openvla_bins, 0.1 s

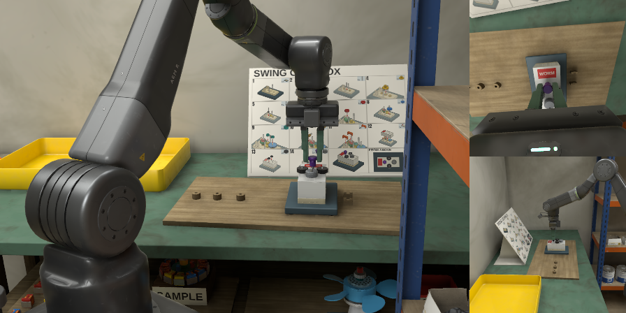R 173 -1 1181, 5 95 30, 98 0 -18, 18. Base. Camera 467, -4 -95 -30

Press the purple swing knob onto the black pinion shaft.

128 123 127 128 128 128 0 128 128 128
